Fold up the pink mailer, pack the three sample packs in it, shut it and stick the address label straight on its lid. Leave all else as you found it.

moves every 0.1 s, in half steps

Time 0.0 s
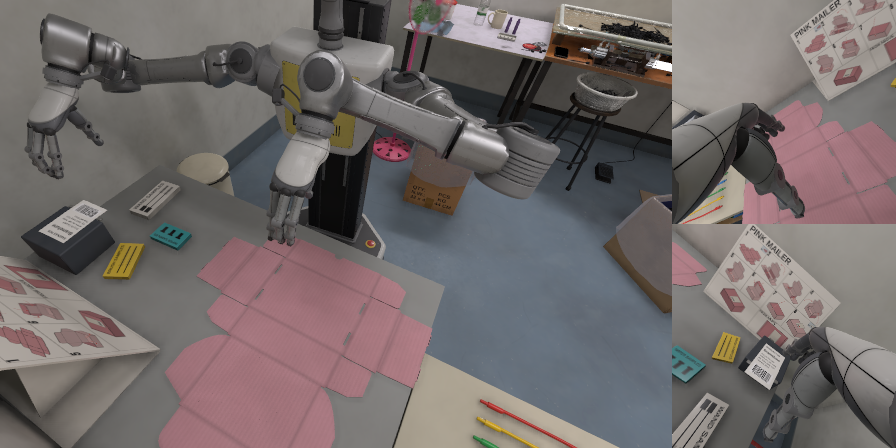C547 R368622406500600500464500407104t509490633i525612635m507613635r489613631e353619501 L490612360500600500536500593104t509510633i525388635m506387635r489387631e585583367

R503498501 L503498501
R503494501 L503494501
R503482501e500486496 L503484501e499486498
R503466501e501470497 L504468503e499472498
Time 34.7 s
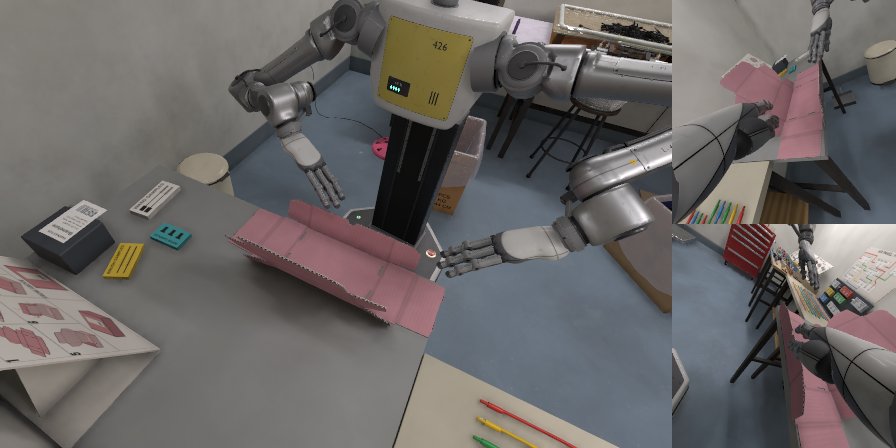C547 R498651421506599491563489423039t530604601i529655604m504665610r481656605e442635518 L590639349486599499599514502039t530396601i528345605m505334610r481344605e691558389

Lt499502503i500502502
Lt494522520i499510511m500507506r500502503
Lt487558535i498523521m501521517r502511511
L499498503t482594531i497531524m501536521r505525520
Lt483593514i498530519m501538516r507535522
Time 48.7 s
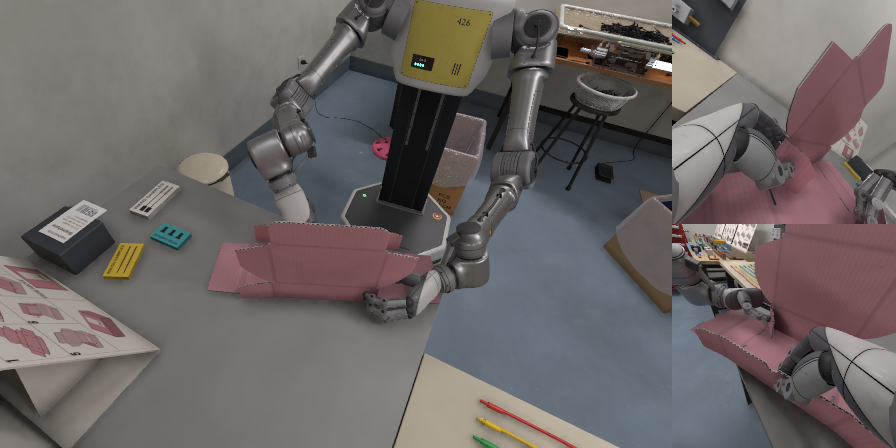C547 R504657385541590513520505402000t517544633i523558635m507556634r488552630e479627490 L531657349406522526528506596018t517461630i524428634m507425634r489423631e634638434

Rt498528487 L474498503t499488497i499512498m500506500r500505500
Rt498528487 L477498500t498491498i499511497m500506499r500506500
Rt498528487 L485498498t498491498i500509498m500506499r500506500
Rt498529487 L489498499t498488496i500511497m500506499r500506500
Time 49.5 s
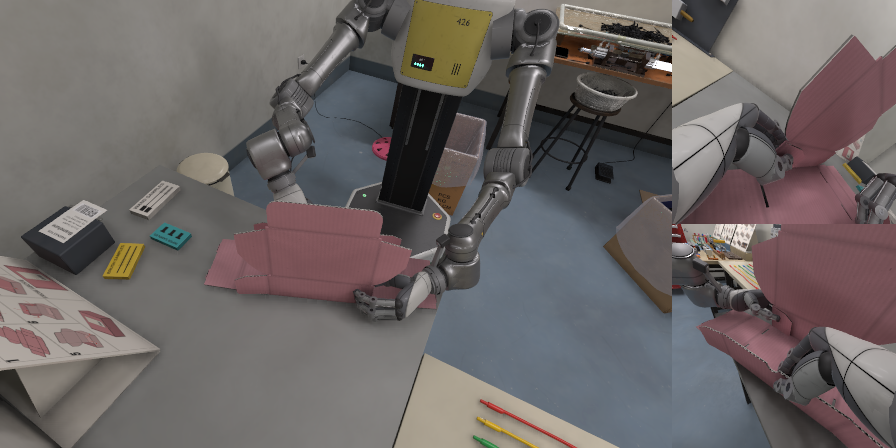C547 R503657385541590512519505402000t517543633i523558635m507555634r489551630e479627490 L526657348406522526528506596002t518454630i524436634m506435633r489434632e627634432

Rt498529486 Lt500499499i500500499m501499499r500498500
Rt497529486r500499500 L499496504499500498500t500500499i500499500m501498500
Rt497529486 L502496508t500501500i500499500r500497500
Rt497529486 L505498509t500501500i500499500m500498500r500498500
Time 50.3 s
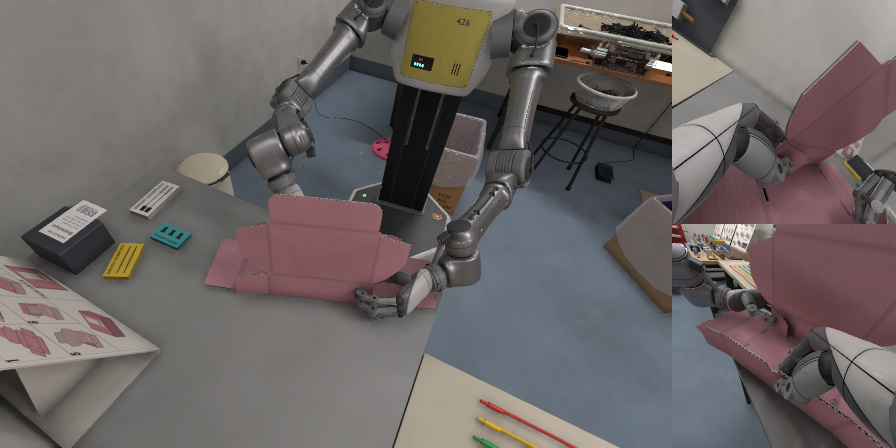C547 R503657385541590512519504402000t517543633i523558635m507556634r488551630e479627490 L528657350406523526528505596012t517458630i524430634m507430633r489429632e631637434

Rt497529487 L528500509t497519504i500485501m499486502r500489500e527508500
Rt496529487 L531498508t498508502i500493500m499496501r500498500
Rt496529486 L540498507t499505501i500494500m500499501r500499500
Rt496529486 L550498506t499503500r500499500
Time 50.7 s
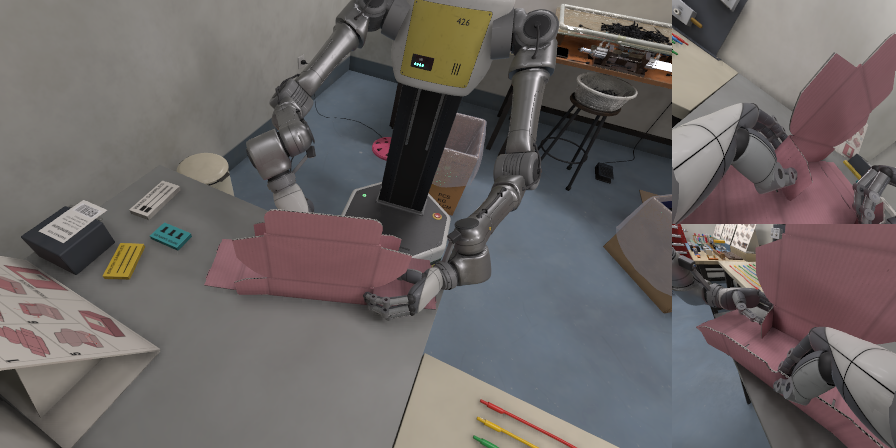C547 R503657385541590512519504402000t517543633i523558635m507555634r488551630e479627490 L534658351406523526528506596040t515474634i525417635m506419635r489422632e639640435

Rt496529486 L559496508t499505501
Rt496529486 L562494511i500501500
Rt496529486r501499500 L553492510t500502500i500504500
Rt496529486 L534494509
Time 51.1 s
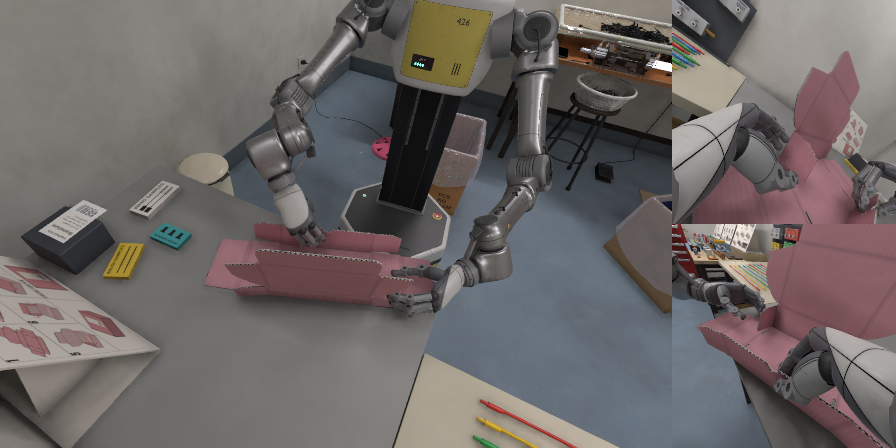C547 R503657385541590512519505402000t517543633i523558635m507555634r488551630e479627490 L547657353406523526527505596044t514479634i524416635m507420636r489419632e650644437

Rt496529486 L514496504
Rt495529486
Rt495529486 Li500501500
Rt495529486 L501500502
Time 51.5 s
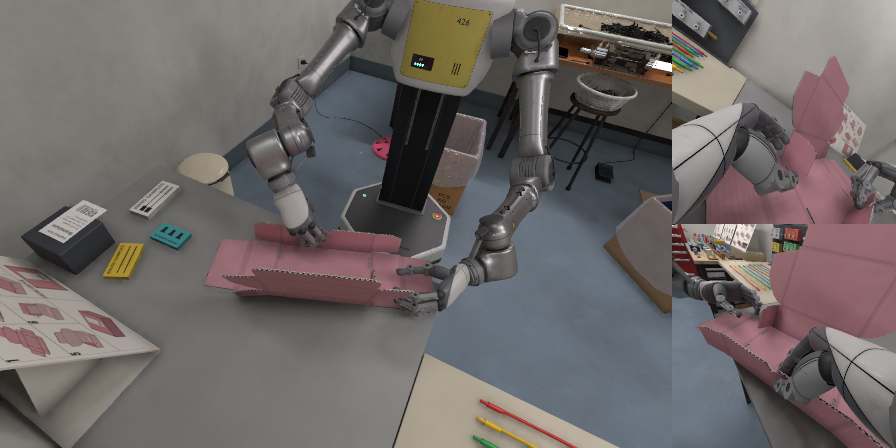C547 R503657385541590512519505402000t517543633i523558635m507555634r489551631e479627490 L548656353406523526528505596043t514479634i524420635m507420636r489419632e652644438

Rt495529486
Rt495528486
Rt495528486m499496498 L502502499
Rt495528486
Rt495528486
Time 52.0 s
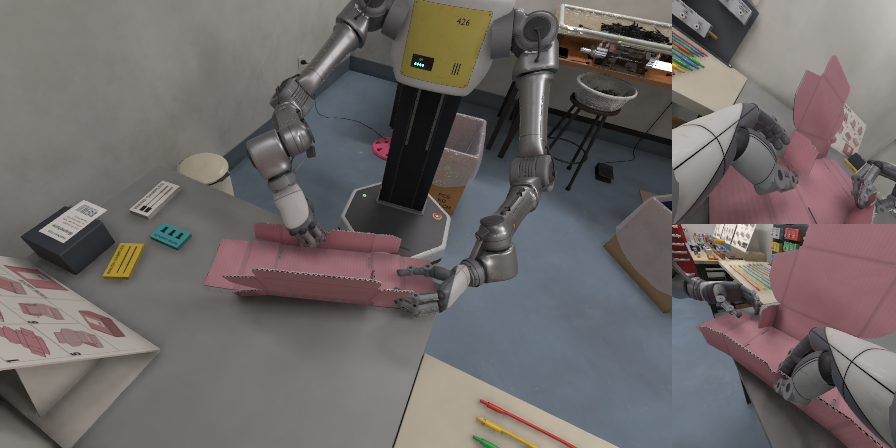C547 R503657385541590512519505402000t517543633i523558635m506555634r489551631e479627490 L549657353406523526528505596043t514479634i524420635m507420636r489419632e652644438

Rt495528487m500497499
Rt495529487
Rt494529487 L501498502m500502499r500502500
Rt494529487 L507490510501500496500t501496500i500504500m500505499r500505500
Rt494529487 L517476522499500488500m500505500
Rt494529486 L528456540496500478500i500504500
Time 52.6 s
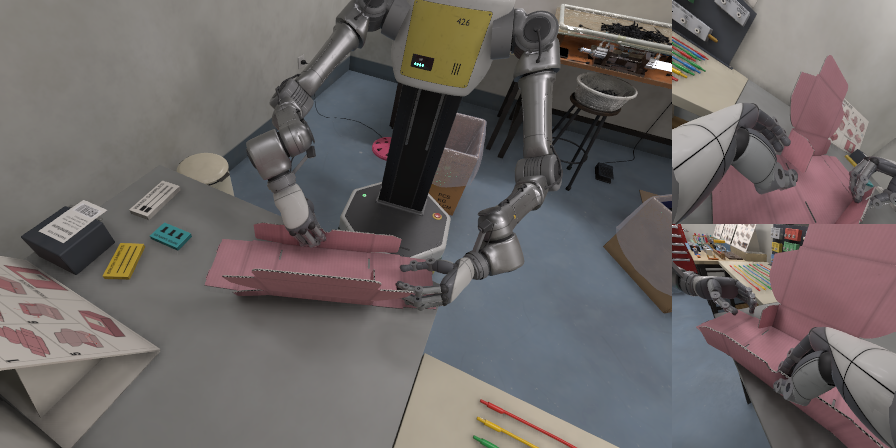C547 R503657385541590512519505402000t517543633i523558635m506555634r489551631e479627490 L551654356408529526528504596035t514476634i524423635m507424635r489424632e656644438

Rt494529486 L537442556496502470500t500499500i501500500m500499500
Rt494529486 L533442572494500466500t500492499i500504500m500501500
Rt494528486r500498499 L525448578491498467500t500499500i500501500
Rt494528486 L509460587485494471500t500498500
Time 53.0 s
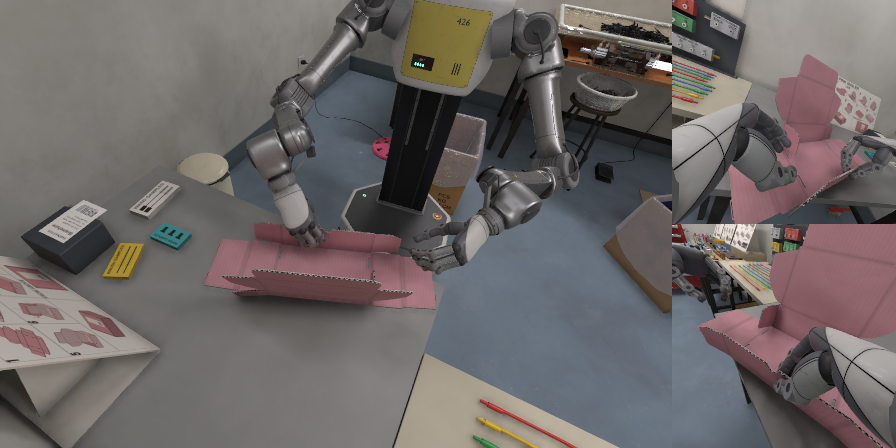C547 R503657385541590512519505402000t517543633i523558635m506555634r489551631e479627490 L558644369416550522527503596029t515471633i525426635m507425635r489424632e670644441

Rt494528487 L494472593480492475500t500502501
Rt494528487 L485482598478490475500
Rt493528487 L481490599477490478500m500499500
Rt493528487 L478506588480490481500
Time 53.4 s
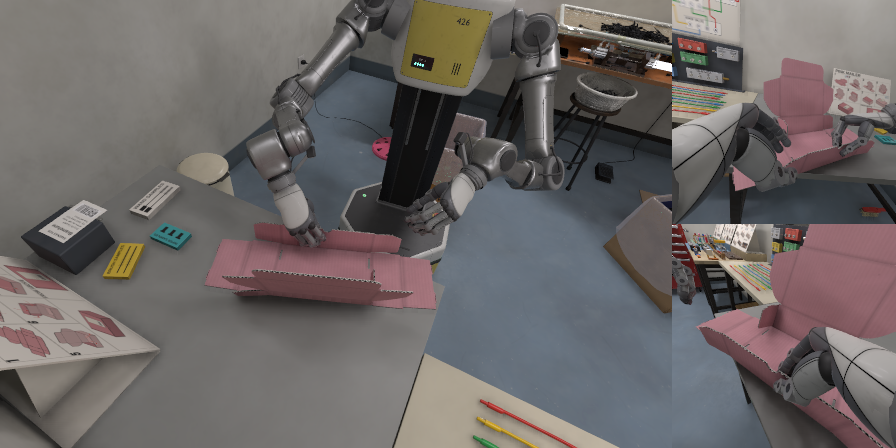C547 R503657385541590512520505402000t517543633i523558635m506555634r489551630e479627490 L557640389426567505520514597031t515473634i525425635m507426635r489424632e667653450

Rt493528487 L477524571485492485500
Rt493528487 L475548549491496490500
Rt493529487 L473568531496500495500
Rt493528487 L476572511
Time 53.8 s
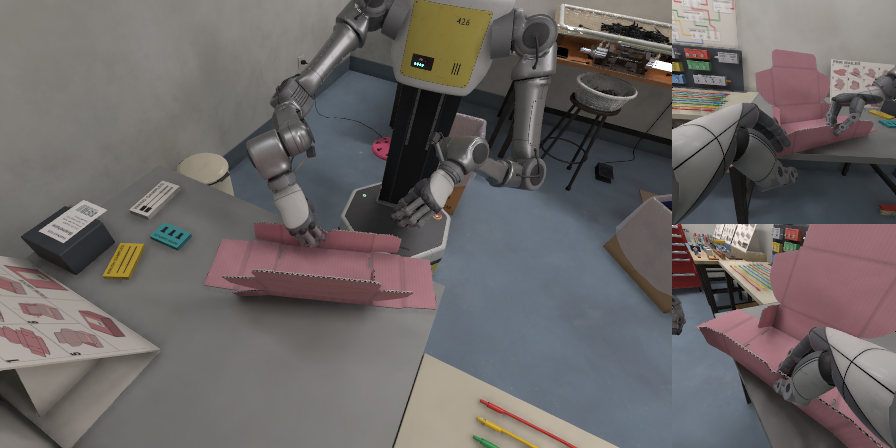C547 R503657385541590512520505402000t517543633i523558635m506555634r489551630e479627489 L551651400431572497517521596032t515473634i525425635m507425635r489424632e661661460

Rt493529486 L480564495
Rt493529486 L484542473
Rt493529486 L489520453e490488474
Rt493528486 L496506443502500499500e492478459
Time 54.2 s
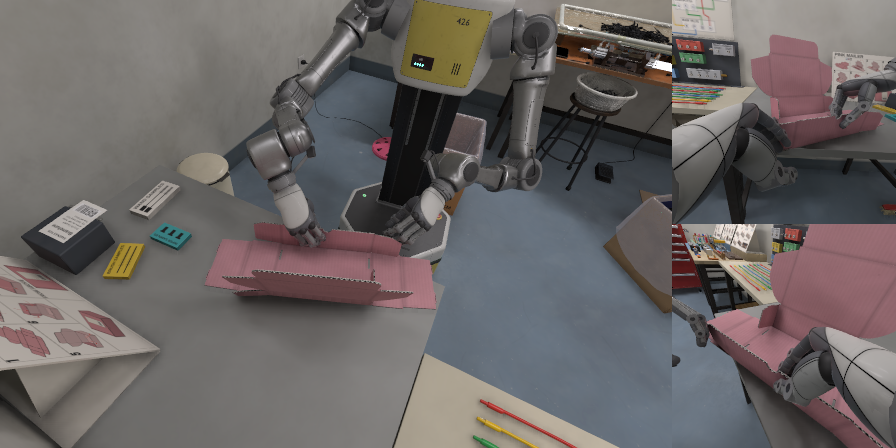C547 R503657385541590512519504402000t517543633i523558635m506555634r489551630e479627489 L548659393431573497518520596032t515473634i525425635m507425635r489424632e659662461

Rt493528486 L500500442506498498500e492474457
Rt493528487 L490496445512498497500
Rt493528487 L475494451518500497500
Rt493528487 L460492464522500496500
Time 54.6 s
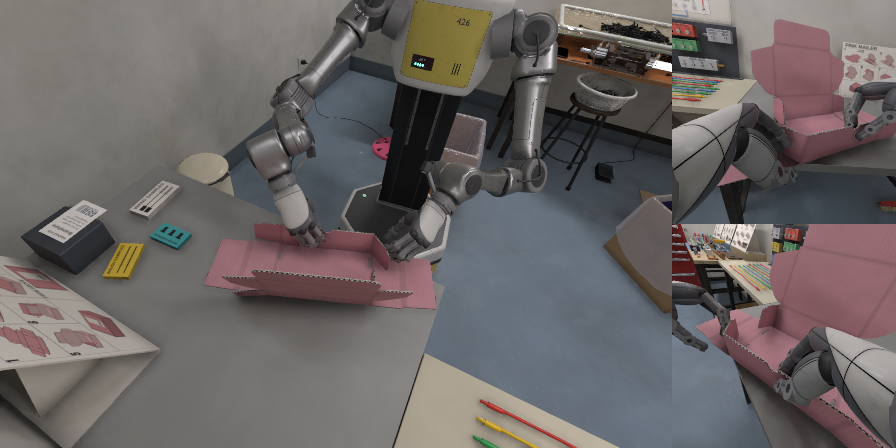C547 R503657385541590512519505402000t517543633i523558635m506555634r489551630e479627489 L544659382433574505518509598031t515473634i524427635m507425635r489424632e655655450

Rt493528487 L452492478520500496500
Rt492528487 L449494498513500496500i501497501
Rt492528487m500498499 L453496516i501497501
Rt492528487 L465498523502498499500i501498501
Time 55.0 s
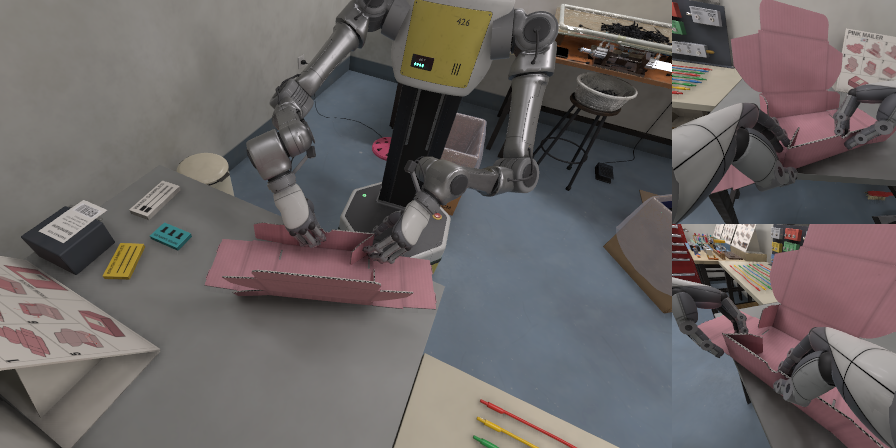C547 R503657385541590512519505402000t517543633i523558635m506555634r489551630e479627490 L535658382434574512518500598032t515473634i525425635m507425635r489424632e644651445

Rt492528487 L477498521
Rt492528487
Rt492528487 L502500499
Rt492528487 L518494484501502502500i500501500
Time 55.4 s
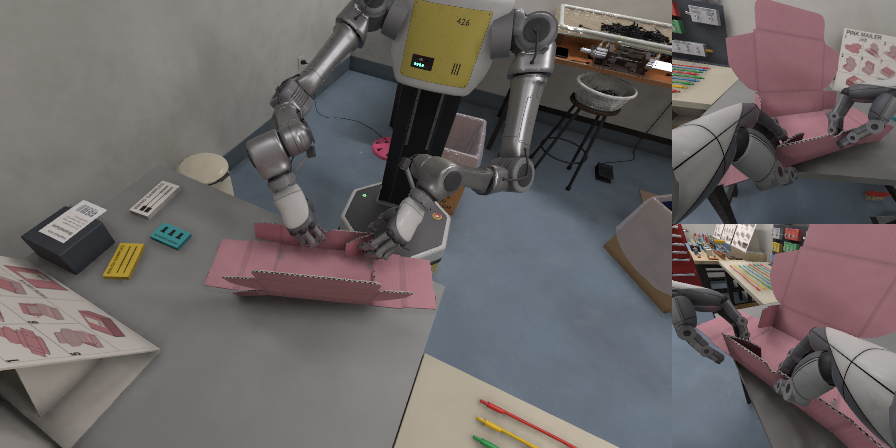C547 R503657385541590512519505402000t517543633i523558635m506555634r489551630e479627490 L532658384434574511517500599033t515473634i525423636m507425635r489424632e642652446

Rt492528487 L534484474501504504500
Rt492528487 L545466475501506510500i500502500e546484480
Rt492528487 L550452486503508518500e558486483
Rt492528487m500498500 L565462502504506522500e571498502
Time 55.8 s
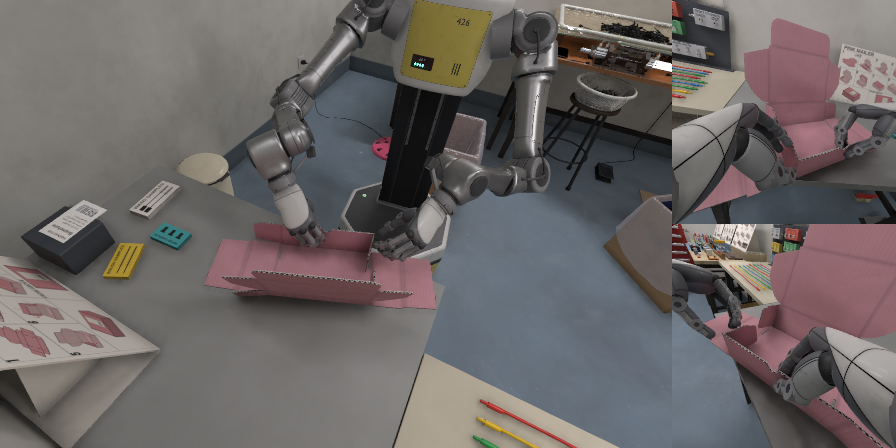C547 R503657385541590512519505402000t517543633i523558635m506555634r489551630e479627490 L542650380428567516522500598032t515473634i525425636m507425635r489424632e651649443

Rt492528487 L582482516506506521500e586512523
Rt492528487 L597498524506506521500e595518541
Rt492528487 L604508528506504521500e603516553
Rt492528487 L603518531506502521500e604510557
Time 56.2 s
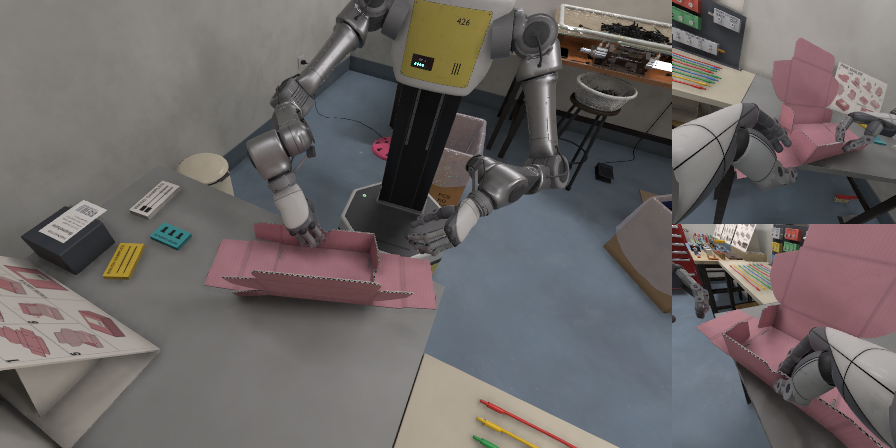C547 R503657385541590512519505402000t517543633i523558635m506555634r489551630e479627490 L560649384420556520524500597032t515473634i525425636m507425635r489424632e672652451

Rt492528487 L598528530506504521500e602504558
Rt492528487 L590546522506504519500e589498555
Rt492528487 L579564513505502517500e577492549
Rt492528487 L559582504504500515500
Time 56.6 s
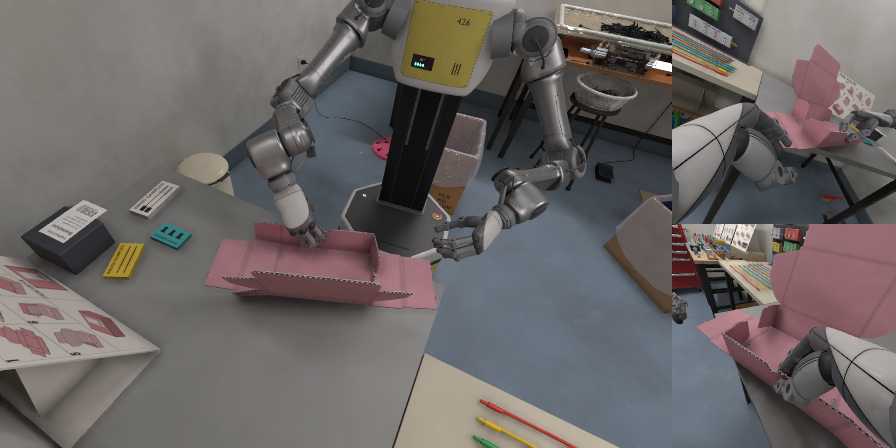C547 R503657385541590512519505402000t517543633i523558635m506555634r489551630e479627490 L580660389412542524526500597032t515473634i525425636m507425635r489424632e691653464

Rt492528487 L538590495504500513500
Rt492528487 L514580490
Rt492528487 L492562486
Rt493528487 L487536491
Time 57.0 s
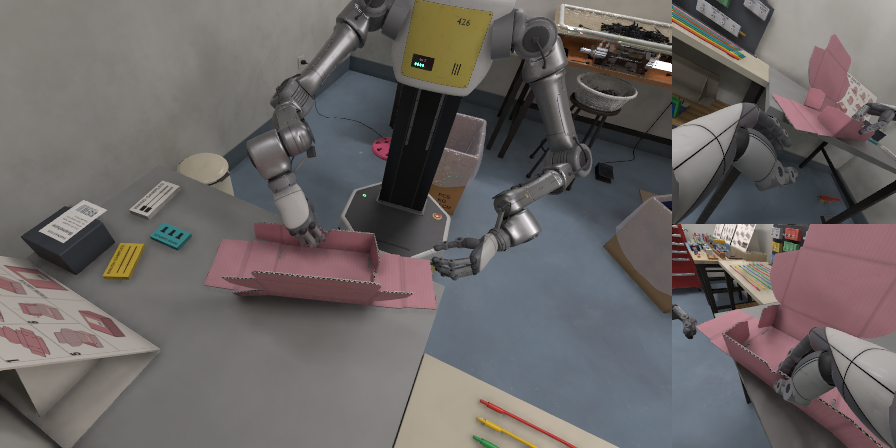C547 R503657385541590512519505402000t517543633i523558635m506555634r489551630e479627490 L582676387410537524526500596032t515473634i525425636m507425635r489424632e694651464

Rt493528487 L493514498
Rt493528487
Rt493528487
Rt493528487
Rt493528487
Rt493528487
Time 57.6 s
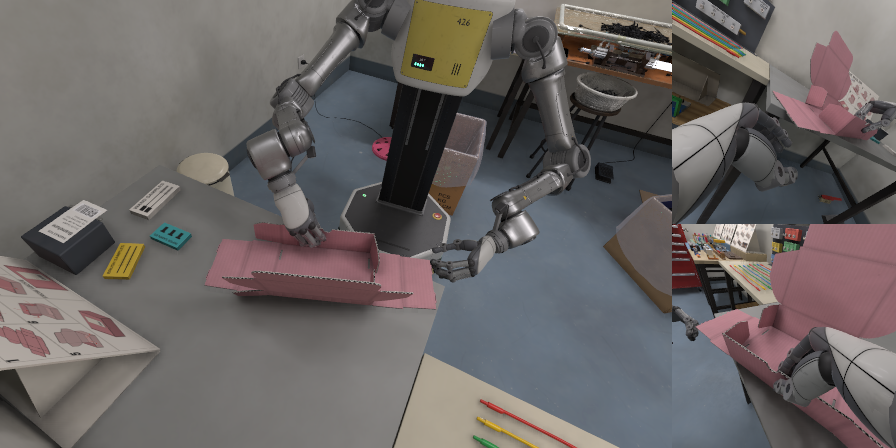C547 R503657385541590512519505402000t517543633i523558635m506555634r489551630e479627489 L581677387411538524526500597032t515473634i525425636m507425635r489424632e693652464

Rt493528487 L498498501
Rt493528487
Rt493528487 L498498501
Rt493528487
Rt493528487
Rt493528487 L496498501
Rt493528487 L489498499
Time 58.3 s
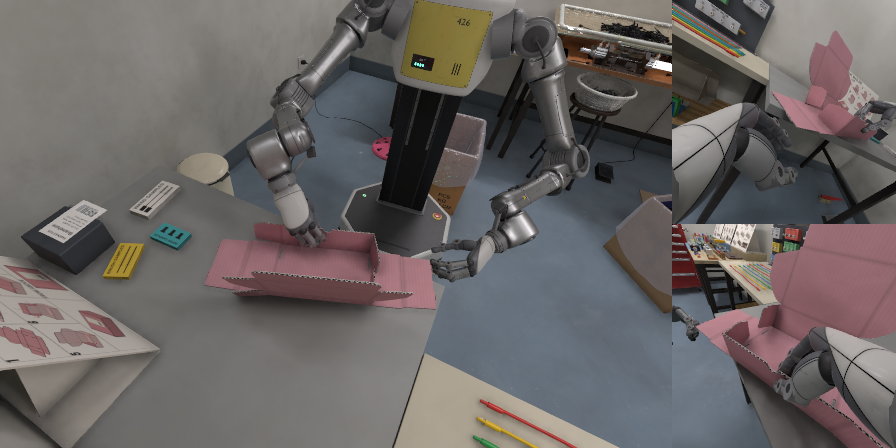C547 R503657385541590512519505402000t517543633i523558635m506555634r489551630e479627489 L581677387411538524526500597032t515473634i525425636m507425635r489424632e693652464

Rt493528487 L478498496
Rt493528487 L465496494
Rt493528487 L455496490
Rt493528487 L452496491
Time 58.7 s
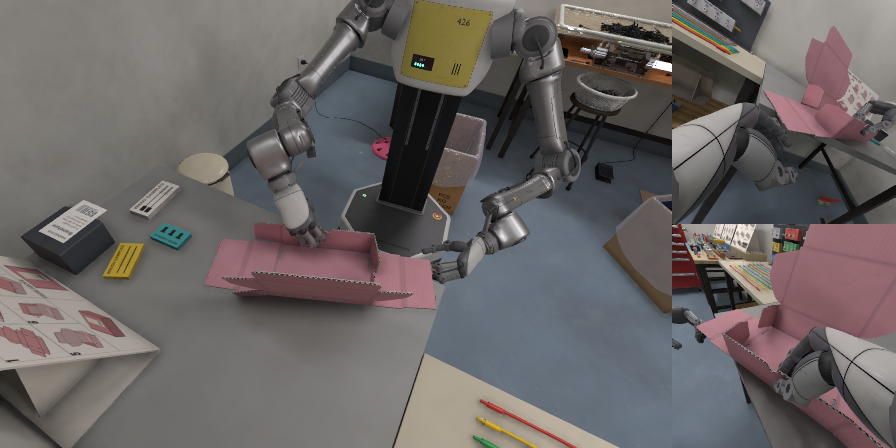C547 R503657385541590512519505402000t517543633i523558635m506555634r489551630e479627489 L573676385411538524526500596032t515473634i525425636m507425635r489424632e686654462

Rt493528487 L452494491
Rt493528487 L455492490
Rt493528487 L458484491i499500499
Rt493528487 L463474496
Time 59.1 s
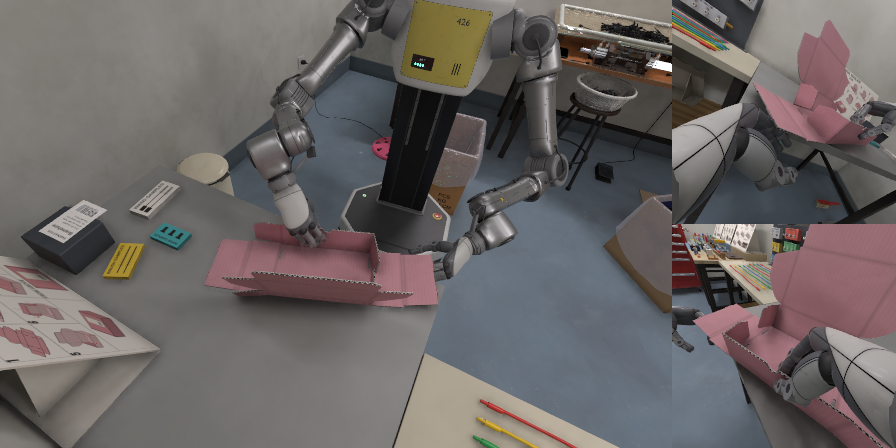C547 R503657385541590512519505402000t517543633i523558635m506555634r489551630e479627489 L564674383411538524526500596032t515473634i525425636m507425635r489424632e677657459

Rt493528487 L468466499
Rt493528487 L472458498
Rt493528487 L470454496498504499500
Rt493528487 L469458492496510493500m500494501
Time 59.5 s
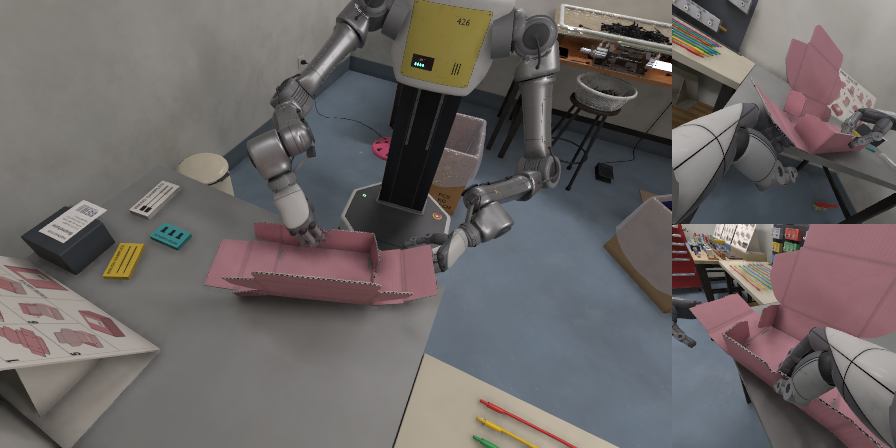C547 R503657385541590512520505402000t517543633i523558635m506555634r489551630e479627489 L558666383411539525526500596031t515473634i524426635m507425635r488428631e671658458

Rt493528487 L472466489494516487500i501499500m500499500
Rt493528487 L470470484490524480500
Rt493528487 L476476482486524479500i501498501r500495500
Rt493528487r500498499 L480480481481522485500
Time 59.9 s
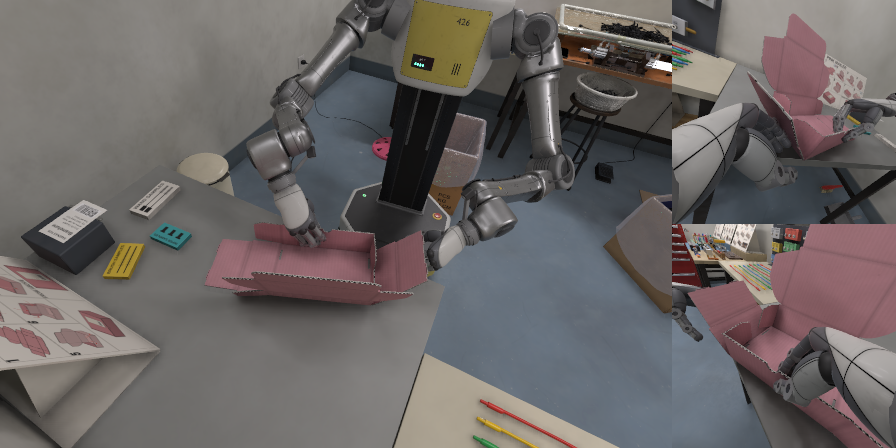C547 R503657385541590512519505402000t517543633i523558635m506555634r489551630e479627490 L552661379422552533541503591032t515473634i525426635m507425635r489424631e669648445

Rt493528487 L482486482475520493500r499500500
Rt493528487 L486490479470520498500r500501500
Rt493528487 L486492481468518503500i501498500
Rt493528487 L488494481466516506500
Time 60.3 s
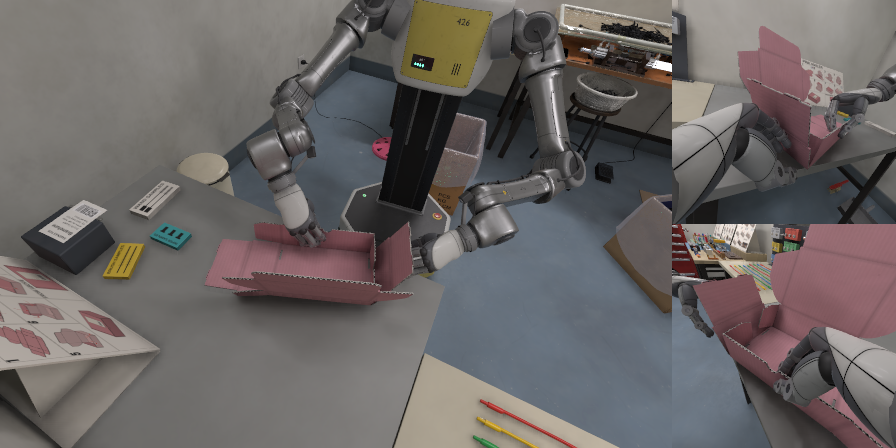C547 R503657385541590512519505402000t517543633i523558635m506555634r489551630e479627490 L549659375426560531553523582031t515473634i525427635m507425635r489425631e668640437

Rt494528487 L488496481468516505500i501497501
Rt494528487 L488496481468516505500i501496501
Rt494528487 L487496483468516505500i500495501
Rt494528487 L487496485468518503500
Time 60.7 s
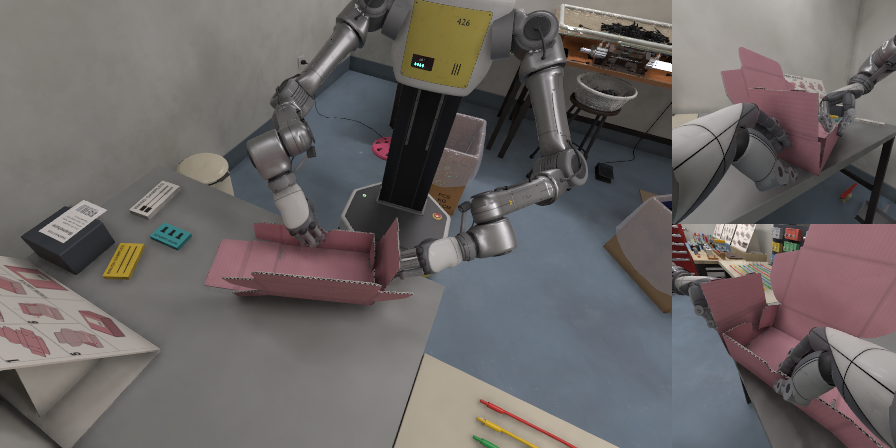C547 R503657385541590512519505402000t517543633i523558635m506555634r489551630e479627490 L546659370427564525561543566031t515473634i525426635m507425635r489425631e665636433

Rt494528487 L489496484466518504500t500502499i500493500m500498500r500498500
Rt494528487 L492496486466516506500t499504500i500492500m500497500r500497500
Rt494528487 L494498487468516505500i500492500r500497500
Rt494528487 L494498487468518503500
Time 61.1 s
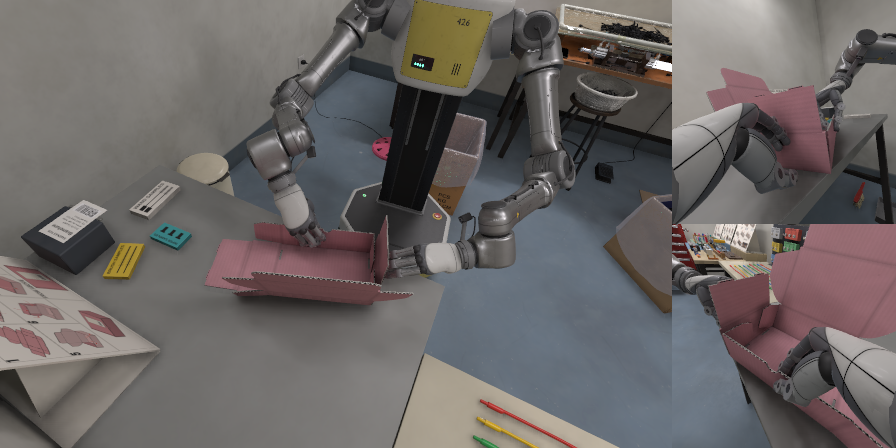C547 R503657385541590512519505402000t517543633i523558635m506555634r489551630e479627490 L545658367428567518566560545039t514477634i525421635m507422635r489422631e658637432

Rt494528487 L494496487468516503500t500503500i501493500m500498500r500497500
Rt494528487 L495492489468516505500t499505500i501490500m500495500r500494500
Rt494528487 L496486493470516504500t499507500i501487500m500493500r500493500
Rt494528487 L498478492470516503500i500489500
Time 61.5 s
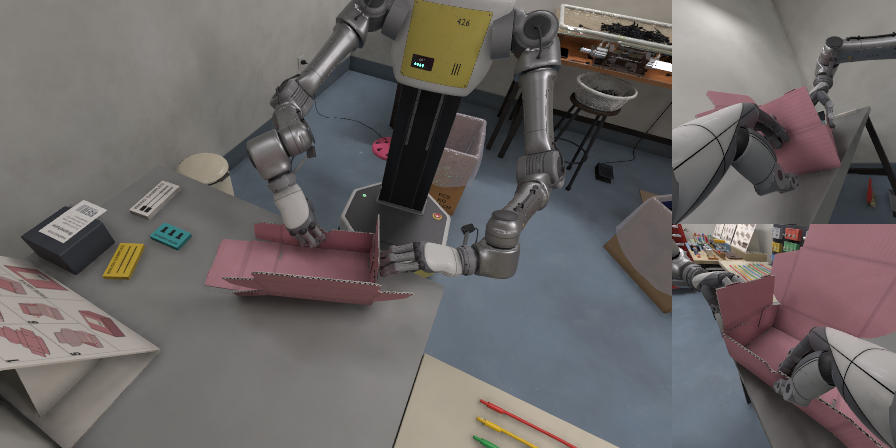C547 R503657385541590512519505402000t517543633i523558635m506555634r489551630e479627490 L544656364427567511568570521050t513482634i525414635m507416635r489416631e651636431

Rt494528487 L498474492471514502500i500491500r500497500
Rt494528487 L496474493474514503500
Rt494528487 L492476494476512503500t500502500i500492500m500498500r500498500
Rt494528487m500497499 L485480498482510501500t499503500i500491500m500497500r500496500
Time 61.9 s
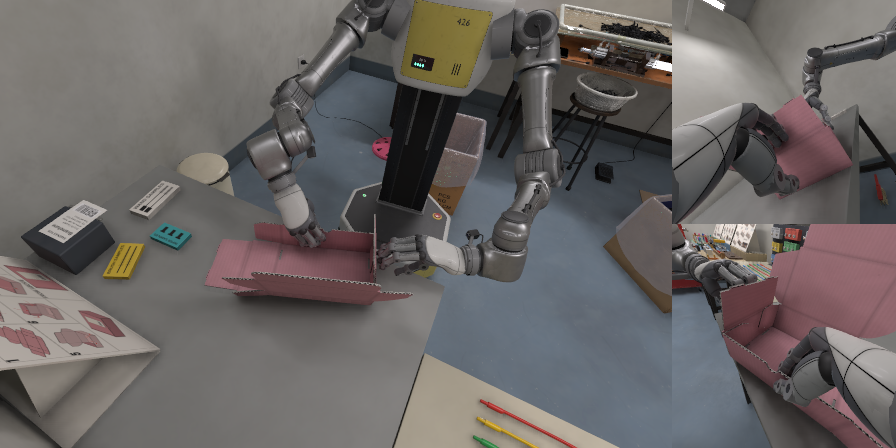C547 R503657385541590512519505402000t517543633i523558635m506555634r489551630e479627490 L543651362426567505567574500056t513485634i525411635m507414635r489413631e647633429

Rt494528487 L478482502490506501500i500492500r500497500
Rt494528487 L470486504496502499500t500503499i500491500m500497500r500497500
Rt494528487 L466492504498500494500
Rt494528487 L464496504499500490500i501494500
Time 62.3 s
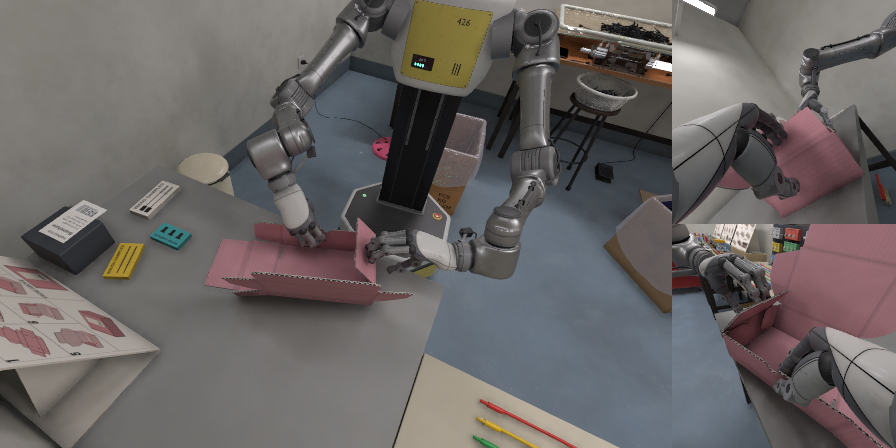C547 R503657385541590512519505402000t517543633i523558635m506555634r489551630e479627490 L537648362427568504568573496064t512488634i525404635m507411635r489410631e642631427

Rt494528487 L468500505501500487500t501497500i500503500m500503500r500503500
Rt494528487 L476502503501500489500m500502501r500504500
Rt496517493i499489495m500498499r500499499 L484508503i500506501
R503510503t499503499i500498499m500499500r500499500 L492514502500498500500i500506500
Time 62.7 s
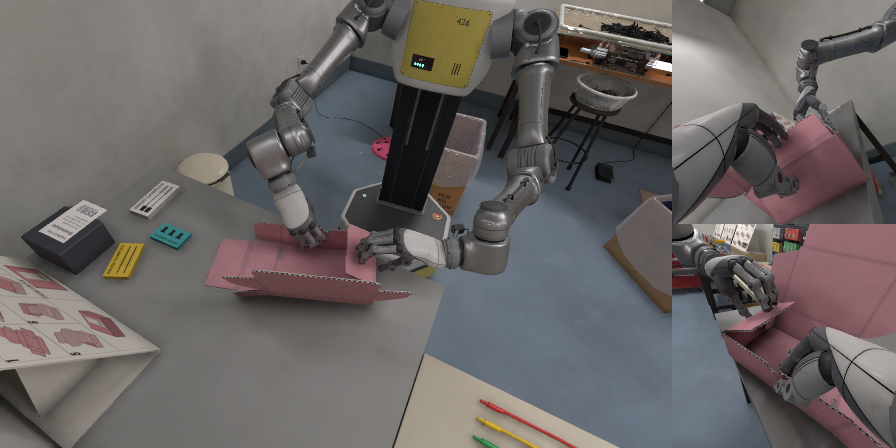C547 R503657385541590512520505402000t517542633i523558635m506555634r489551630e479627490 L533649363430571504571570496056t513485634i525409636m507416634r489413631e638628426

Rt500499500i500501500m500501500r500501500 L499516502501498502500i500505500
L501512502i500504500
Rt500500499i500501500m500502500r500502500 Lt500497500i500501500m500501500
Rt500499500i500501500r500502500 L501506502499500498500t500492500i500502500m499503500
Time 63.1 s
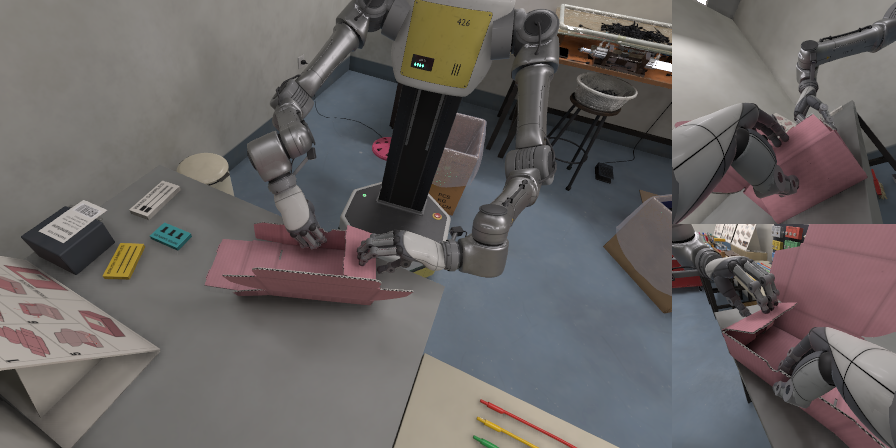C547 R503659385541590513520505402002t517540633i523560635m506557635r489552630e479627490 L533650363429570504570571496053t513483634i525413635m507414634r489414631e638629427

Rt499496500i499504500m500505500r500505500 Lt500491500i500503500
Rt498491501i500509500m500510500r500511501 Lt500502500i500501500m499500501
Ri501511500m500513501r500510500
Rt499495501i502506500m500509501r500513501
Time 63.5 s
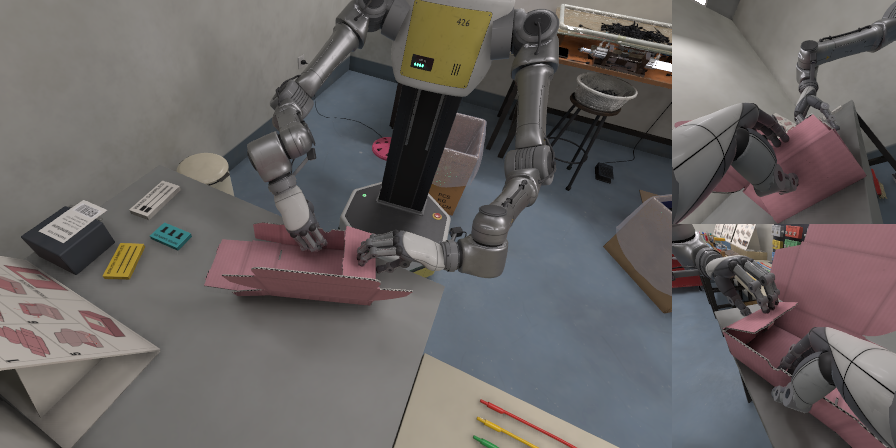C547 R503659385541590513520505402020t516532634i523570635m506568635r489563630e479628490 L533651363429570504570571495052t513482634i525414635m506413635r489414631e638629427

R501496502 L501504502m500501501
R501492504 L501506504502500499500
R501488504m500499500 L503508503m500502500
R501486502 L503508503500500500500
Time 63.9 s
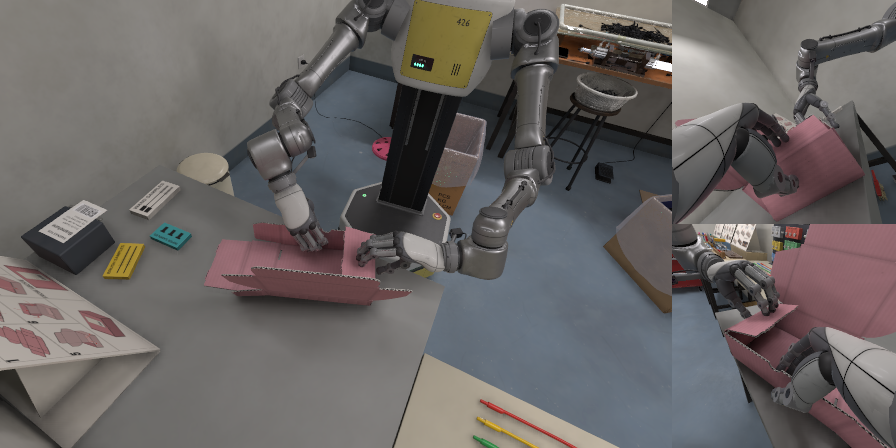C547 R503657386541590513520505402022t515532634i524570635m506570635r489570631e479628490 L533651363428570504570572496054t513484634i525414635m506412636r489414631e637629427

R502472499t500497500i500502500m500502500r500503500 Lm500504500
R504448499498500501500t499495500i500505500m500505500r500506500
R508426491492504502500t500497500i500502500m500503500r500503500 Lm500505500
R514416475483508505500t499496500i500504500m500504500r500504500
